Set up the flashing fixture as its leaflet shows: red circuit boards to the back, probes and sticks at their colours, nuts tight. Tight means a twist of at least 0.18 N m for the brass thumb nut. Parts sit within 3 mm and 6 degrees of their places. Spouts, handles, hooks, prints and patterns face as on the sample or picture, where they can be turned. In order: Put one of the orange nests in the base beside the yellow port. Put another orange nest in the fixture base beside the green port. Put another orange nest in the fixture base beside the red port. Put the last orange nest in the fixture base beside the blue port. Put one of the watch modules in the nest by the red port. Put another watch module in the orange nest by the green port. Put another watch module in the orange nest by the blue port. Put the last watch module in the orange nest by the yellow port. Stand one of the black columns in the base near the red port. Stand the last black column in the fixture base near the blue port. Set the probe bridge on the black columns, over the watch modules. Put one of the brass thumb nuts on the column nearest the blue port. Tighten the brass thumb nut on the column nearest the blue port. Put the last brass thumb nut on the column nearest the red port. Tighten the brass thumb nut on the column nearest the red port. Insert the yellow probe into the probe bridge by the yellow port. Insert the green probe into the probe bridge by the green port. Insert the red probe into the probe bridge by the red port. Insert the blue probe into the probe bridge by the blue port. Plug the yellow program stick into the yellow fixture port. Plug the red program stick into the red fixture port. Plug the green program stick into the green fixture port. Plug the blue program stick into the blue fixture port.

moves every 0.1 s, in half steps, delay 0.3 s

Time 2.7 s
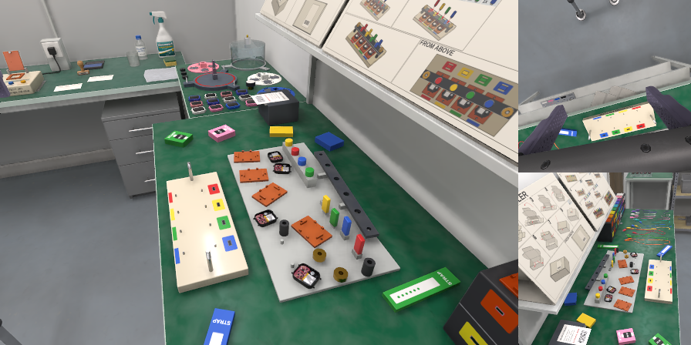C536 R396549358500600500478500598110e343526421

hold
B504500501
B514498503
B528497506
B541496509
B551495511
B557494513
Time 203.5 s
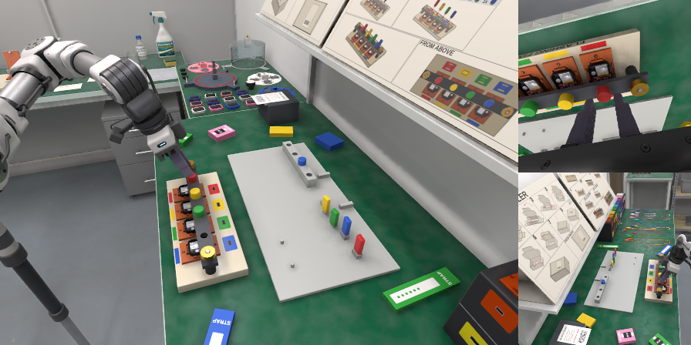C536 R458603396533594511469500595026e371556448

R601506535500502500500e572512495
R609508538e575512491
R613510539
R613514539
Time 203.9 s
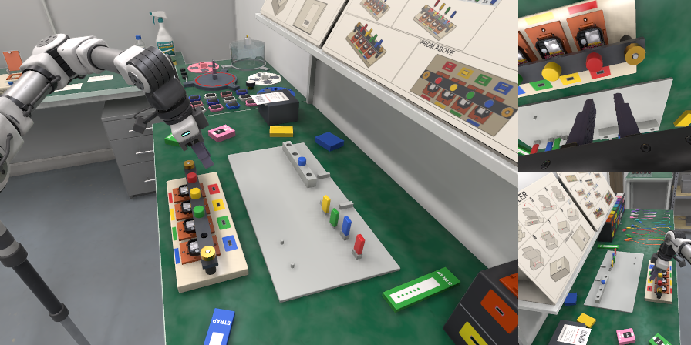C536 R473602402532594511469500595031e384557447

R613516539
R605516538500502498500
R594516533
R575514526
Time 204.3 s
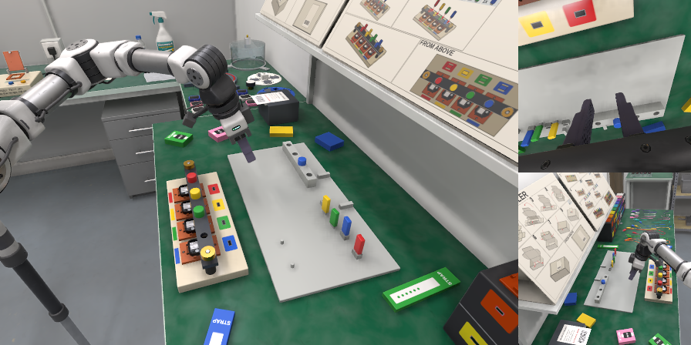C536 R497604410532594510470500595031e401559443

R554512518
R532508512
hold
R502502502
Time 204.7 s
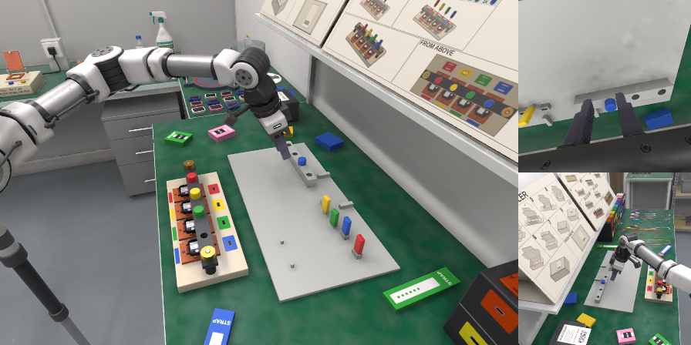C536 R516607417532594509471501596031e413561438

R500500500
hold
R508502501
R519506506
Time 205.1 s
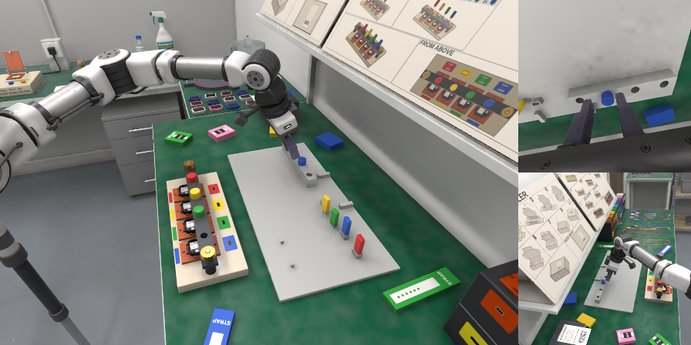C536 R518608418533594509471500596031e414562438

R525516509
R525528509502500500500
R521534508
R516532503
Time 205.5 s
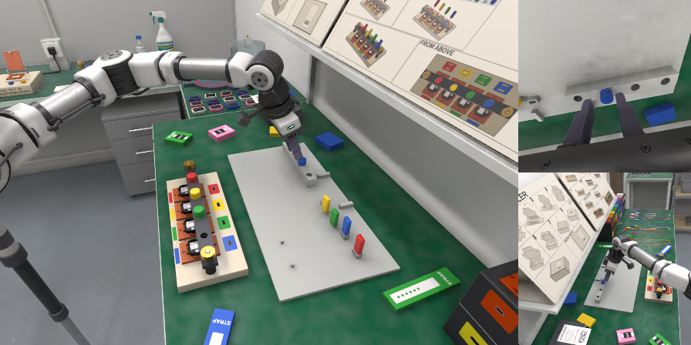C536 R522610419533594509471501596031e417563436

R508522503500500498500
R502510500
hold
hold
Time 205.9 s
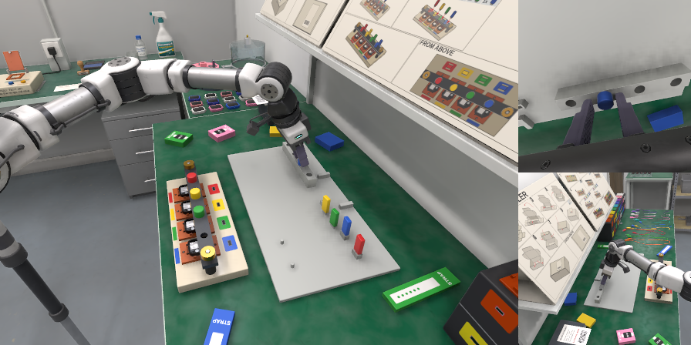C536 R525616420533594510471500596031e419566435

R500500500500500500485
hold
hold
hold
hold
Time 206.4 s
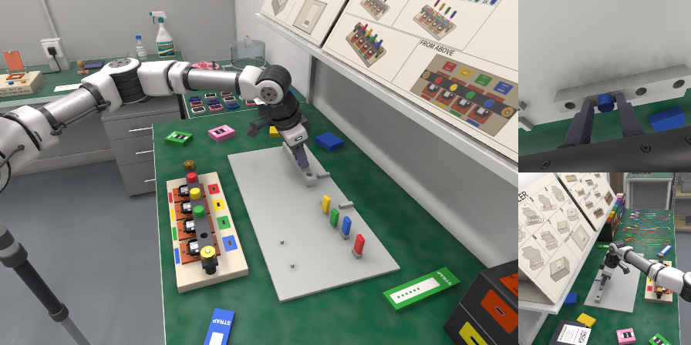C536 R525617420533594510471500596027e419566435

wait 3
R500488500
R500476500
R500468500
R498466498
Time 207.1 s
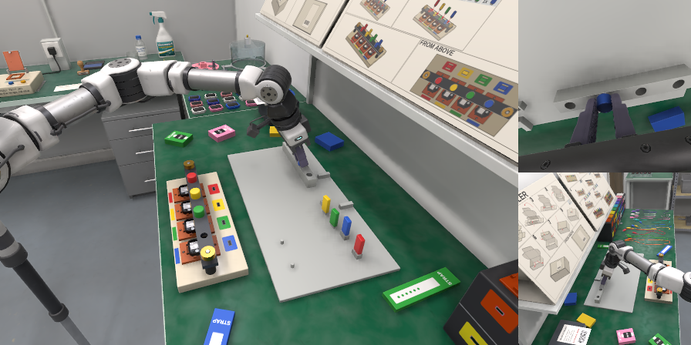C536 R525616420533594510471500596020e419566435

R493466493500502500500
R485466481500504500500
R467468459500508502500
R450470440500512502500e473488513
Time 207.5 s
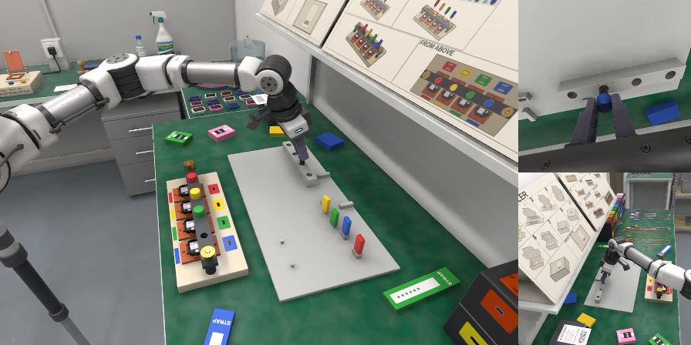C536 R525610420533594510471500596020e419562435

R437474423500518502500
R427478411498520502500
R422482404498520502500
R422484402500520502500
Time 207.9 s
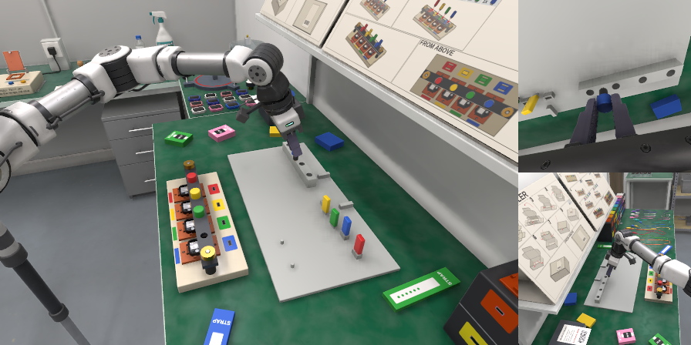C536 R517603410534594508478500598020e413559437

R422486402500522502500
R420488402500522502500
R420490404498520502500
R422492404498520502500
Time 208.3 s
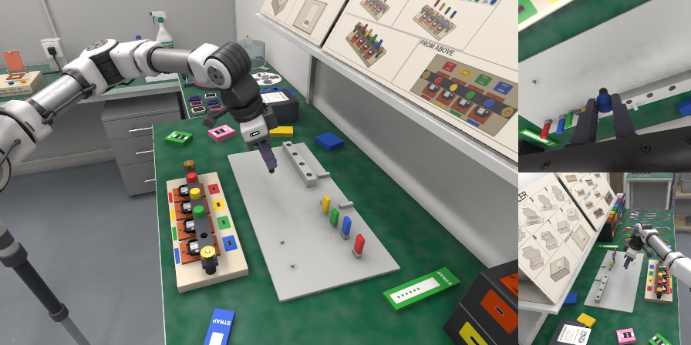C536 R500599389534594503494499600020e408555439

R424496405498520502500
R429502410500520500500
R440512426500516500500
R455522445498512500500
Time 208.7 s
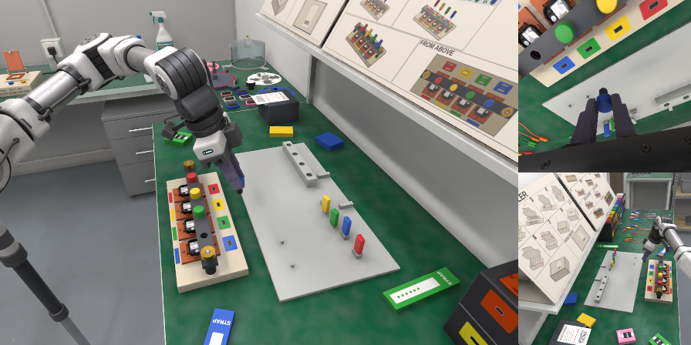C536 R483597368534594497509500600020e408552439

R475528469498508500500
R488530486
R495520493
hold
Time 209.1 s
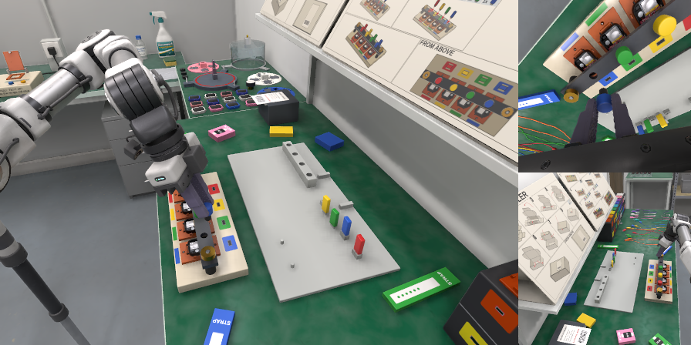C536 R472600354534594494519500598020e411552437

hold
hold
R500508502
R499514504
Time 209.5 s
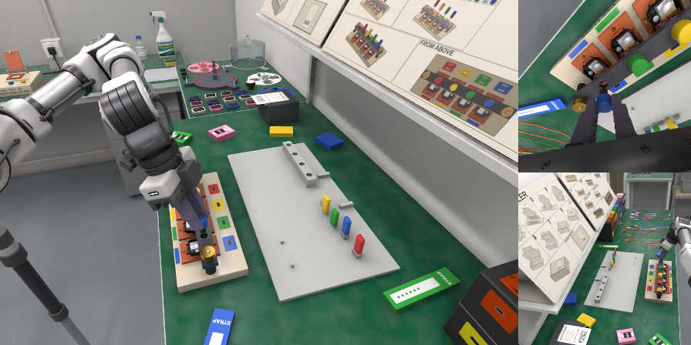C536 R471603353534594493520500598020e411553437

R500514502
R500512500
R500512500
R500514500
